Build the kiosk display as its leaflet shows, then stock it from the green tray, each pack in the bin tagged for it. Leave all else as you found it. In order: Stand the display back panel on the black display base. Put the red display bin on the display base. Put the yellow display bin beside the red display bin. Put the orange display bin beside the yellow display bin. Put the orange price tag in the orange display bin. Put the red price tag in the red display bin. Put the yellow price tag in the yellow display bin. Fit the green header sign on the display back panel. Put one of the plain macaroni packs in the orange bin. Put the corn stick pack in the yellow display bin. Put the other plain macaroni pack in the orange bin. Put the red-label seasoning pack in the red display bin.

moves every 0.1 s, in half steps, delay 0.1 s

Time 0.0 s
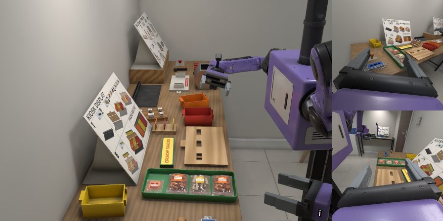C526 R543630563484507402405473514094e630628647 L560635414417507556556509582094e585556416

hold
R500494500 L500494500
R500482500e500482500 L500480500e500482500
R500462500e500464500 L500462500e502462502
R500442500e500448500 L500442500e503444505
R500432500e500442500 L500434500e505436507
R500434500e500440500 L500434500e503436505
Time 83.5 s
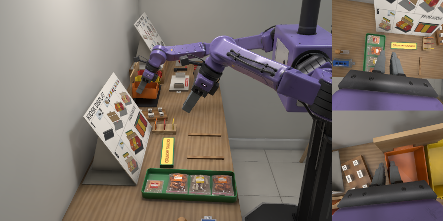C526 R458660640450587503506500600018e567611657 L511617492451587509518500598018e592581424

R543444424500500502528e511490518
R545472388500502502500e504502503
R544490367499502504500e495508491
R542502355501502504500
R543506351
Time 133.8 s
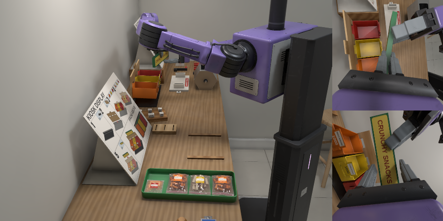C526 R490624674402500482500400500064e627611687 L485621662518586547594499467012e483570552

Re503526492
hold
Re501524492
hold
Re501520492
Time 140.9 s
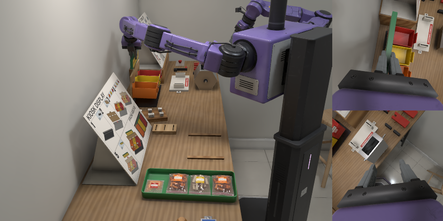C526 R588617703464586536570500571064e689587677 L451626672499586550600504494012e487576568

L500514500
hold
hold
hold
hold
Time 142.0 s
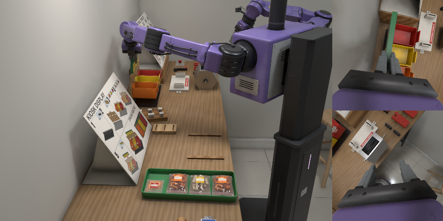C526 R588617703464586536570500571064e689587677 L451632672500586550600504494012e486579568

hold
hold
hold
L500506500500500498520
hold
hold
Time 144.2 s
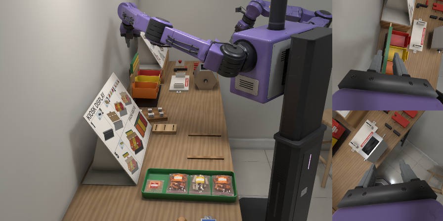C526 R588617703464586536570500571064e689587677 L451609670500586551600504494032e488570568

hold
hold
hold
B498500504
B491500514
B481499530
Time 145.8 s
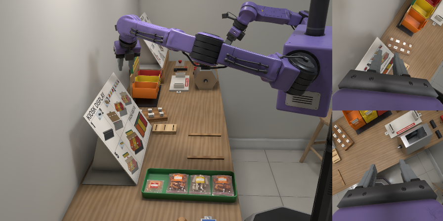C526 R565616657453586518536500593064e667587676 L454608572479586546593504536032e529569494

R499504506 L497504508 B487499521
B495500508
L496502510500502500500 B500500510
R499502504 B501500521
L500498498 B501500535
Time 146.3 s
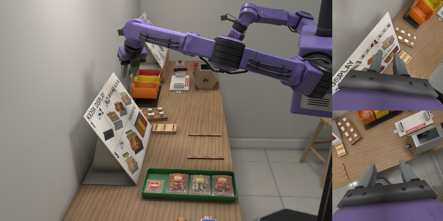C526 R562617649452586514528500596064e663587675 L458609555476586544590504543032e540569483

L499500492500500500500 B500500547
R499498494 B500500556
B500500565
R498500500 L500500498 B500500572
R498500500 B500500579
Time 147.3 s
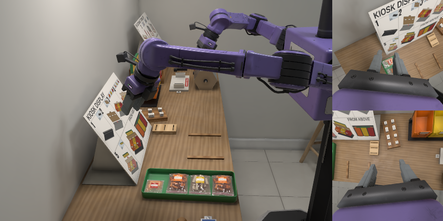C526 R522617601450586491483500599064e602587668 L469609471459586529563504578032e575569442

B500500577
B500500571
B500500563
B500500554
B500500543
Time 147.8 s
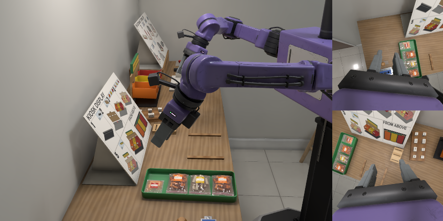C526 R511616566454586479458500591064e571587653 L493609427453586518541504591032e602569427

R499500504 L499500504 B500500532
R499500504500502500500 L497500504 B500500520
hold
R499500504 L497498506
hold
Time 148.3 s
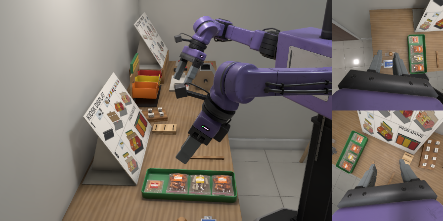C526 R509616553457586474449500586064e560587644 L505609412451586513531504595032e614569423

hold
L500500500
R502500500
hold
hold
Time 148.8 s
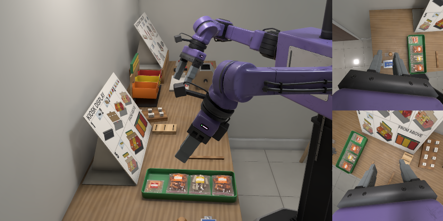C526 R509617553457586475450500586064e560587645 L505609413451586513531504595032e613569423

hold
hold
R501502496500498500496 L504500501
R498510475500492500500 L524502502500494500500
R496522449502484498500 L548504506500486500500
R494536414502472498500 L584508510502474500500
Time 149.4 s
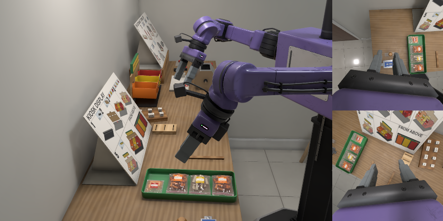C526 R509617553457586474449500586060e560587645 L505609414451586512531504595032e614569422

R493548385504462499500 L613512515502466500500
R492558365504456499500 L633516518504462501500
R491562357504452499500 L642518521504460499500
R490564352502452498500 L644518524504458499500
R490564352503452496500 L644518524504458499500
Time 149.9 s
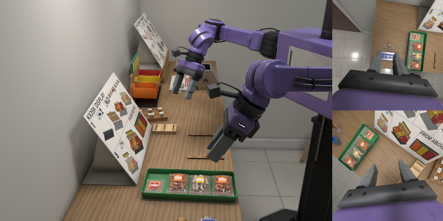C526 R507625533465588468431499572060e547585632 L525611416449586503511503599032e636565412

R490564352503452496500e437516380 L644518524504458499500
R490564352503450496500e444526373 L644518524504458499500
R492564353502450498500 L646518522504458499500
R490564354502450498500 L642518521502458498500
R491564355502452498500 L627516519502462498500
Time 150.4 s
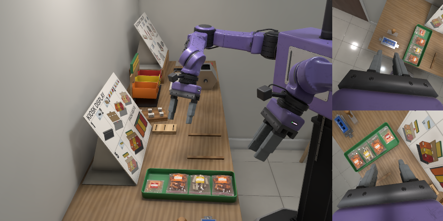C526 R505638506479590462412499547060e535587609 L552614420449586491484501599032e661570407

R491564357502452498500 L603514517502468498500
R492570365502454498500 L567510511
R492576379500458498500 L537506506501488496500
R494576412500470500500
R496570449
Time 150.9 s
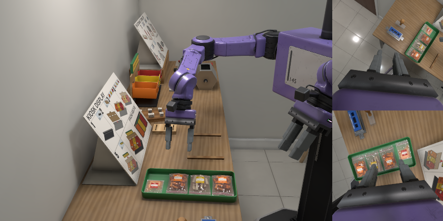C526 R504650479493591459402500518060e532593582 L570616423452586483466500594032e675580407

R498548477
hold
hold
R498504500
hold
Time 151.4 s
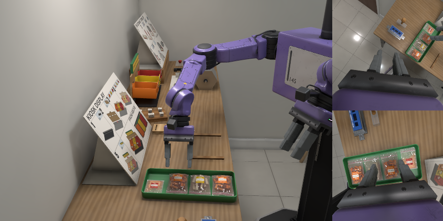C526 R503659473495591459401500511060e533598574 L571616423453587482465500594032e675580407

hold
R497516504 L500500500
R497534506
R497560508
R495576507
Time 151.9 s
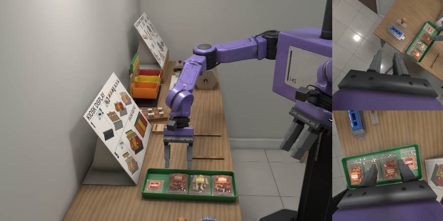C526 R503661473495591459401500511060e533599574 L571616423453587482465500594032e675580407

R495582505
R497580504
R500568502
R502554502500500500500
R500534502
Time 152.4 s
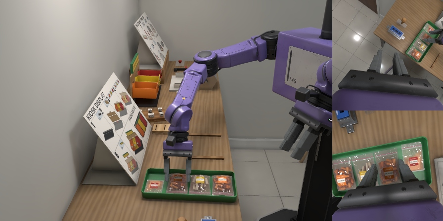C526 R502676474496591459401500511060e535606573 L571616423453587482465500594032e675580407

hold
R500508500
hold
R500504500500500500490
R500504500500500500490
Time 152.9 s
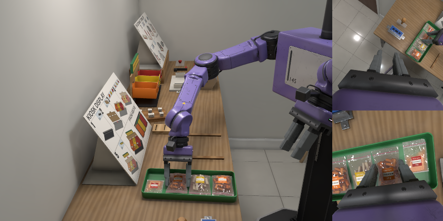C526 R502679474495591458401500511060e535608572 L571616423453587482465500594032e675580407

R500504500500500500490
R500504500500500500497
hold
hold
R500504500500500500490
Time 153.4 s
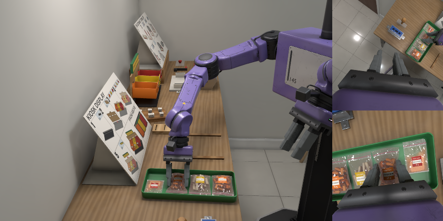C526 R502679474496591458401500511047e535608572 L571616423453587482465500594032e675580407

R500504500500500500490
R500504500500500500493
hold
R500504500502500500496
hold
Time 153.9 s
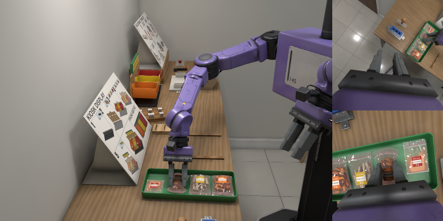C526 R502679474496591458401500511031e535608572 L571616423453587482465500594032e675580407

hold
hold
hold
R500500500
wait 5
R498486500
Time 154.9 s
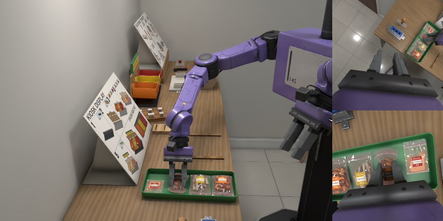C526 R502679474495591459401500511028e535608572 L571616423453587482465500594032e675580407

R498468500
R500442500
R499420504500502500500
R495408517500510500500
R490404537500518500500
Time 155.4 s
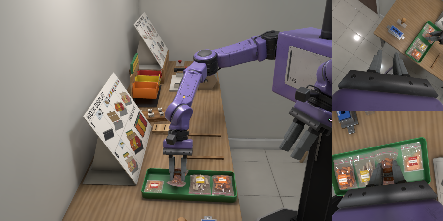C526 R502671474495591459401500511028e534605573 L571616423453587482465500594032e675580407

R484416558498530500500
R482430572498536502500
R482448572498538502500
R484460562500532500500
R489476541500522500500
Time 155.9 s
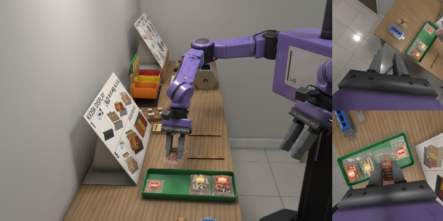C526 R499657485486590460405499530028e532596585 L571616423453587482465500594032e675580407

hold
R499496508
hold
R500498502
hold
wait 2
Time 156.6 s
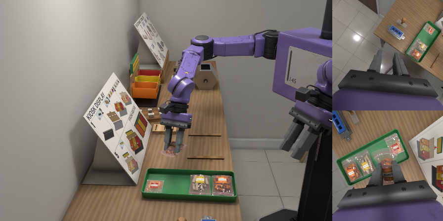C526 R498654489484590461407499537028e532594590 L571616423453587482465500594032e675580407

B500500495
B500500481
R500500502 B500500462
L497500504 B500500448
R497502506 B500500445
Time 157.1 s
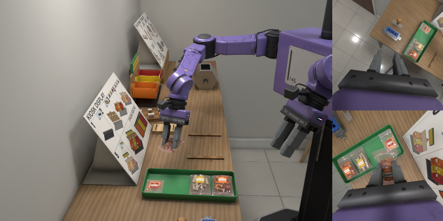C526 R495654498481591462410499543028e534594595 L563617428452587486471500596032e669580406

B500500454
B500500473
R503498496
R503498494 L503500494
L503500496
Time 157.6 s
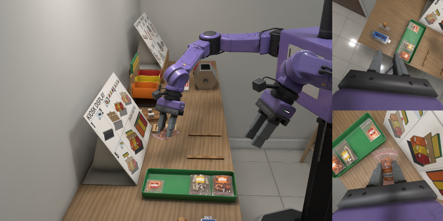C526 R492655516477590464415499552028e543594609 L551617438451587490482501598032e652580404

hold
hold
hold
hold
hold
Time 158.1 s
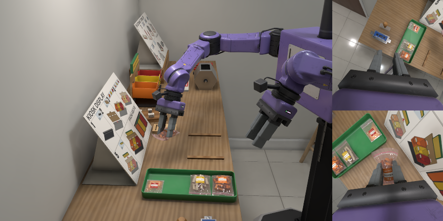C526 R492655515477590464415499552028e542594609 L552616438451587490482500598032e652580404

hold
R496498526500506500500
R493494556500512500500
R486490597500522500500
R483486627500528502500
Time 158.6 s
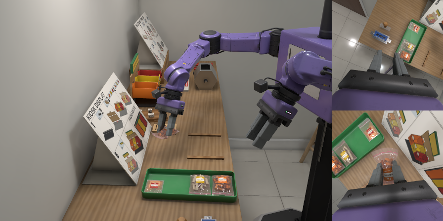C526 R491654519476590465416499555028e543593611 L552617438451587491482500598032e652580404

R480486647500534502500
R478484657498536502500
R478484659498536500500
R478484660500536500500
R480484661500536500500
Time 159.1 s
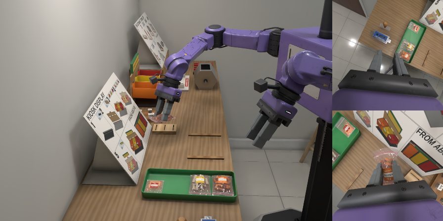C526 R487651546468590470430499572028e550591630 L552617438451587491482500598032e652580404

R478484660500538500500
R480484661500538500500
R480484661500538500500
R480484661500538500500
R480484661500536500500
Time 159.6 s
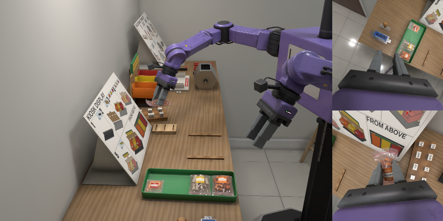C526 R483648577461590478449499586028e562590646 L552617438451587491482500598032e652580404

R480484661500536500500
R478484660500536502500
R480484661500538502500
R480484661500538502500
R479484663500538500500
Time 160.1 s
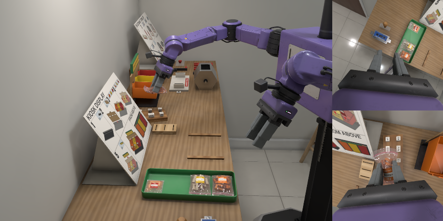C526 R478645607456589487471499596028e574590655 L552617438451587491482500598032e652580404

R479484663500536500500
R480484661500536500500
R478486659500536502500
R462494644500534502500
R446502621500528502500
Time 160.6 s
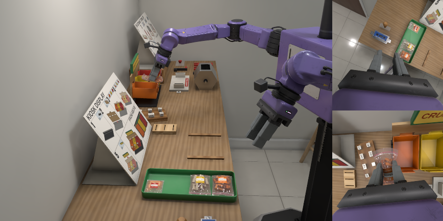C526 R474642637454589498495500600028e580591659 L552617438451587491482500598032e652580404

R436512581e450502471 Le500498500
R436518546502510500500
R452516519
hold
hold
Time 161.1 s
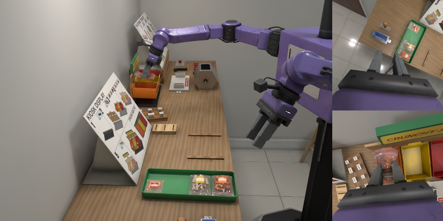C526 R464645651454589502505500600028e573591655 L552617438451587490482500598032e652580404

hold
hold
hold
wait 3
R504510501
R506524501
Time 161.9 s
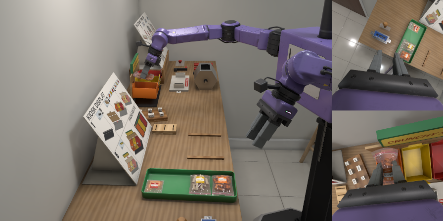C526 R463645650454589503505500600028e572591654 L552616438451587490482500598032e652580404

R508544501500502500500
R506558501
R504570501
R500574500
R498576500
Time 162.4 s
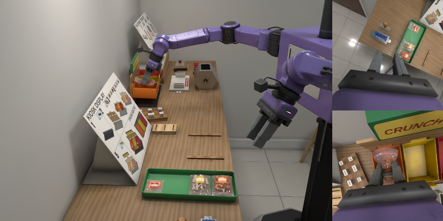C526 R464654651454589503506500600028e572593654 L552616438451587490482500598032e652580404

R496572499
R498562500
R498548500
R500528502
R500514500
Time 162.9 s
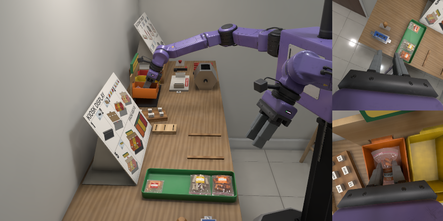C526 R463666651454589503506500600028e570595652 L552617438451587490482500598032e652580404

hold
hold
R500502500
R500502500500500500516
hold
hold
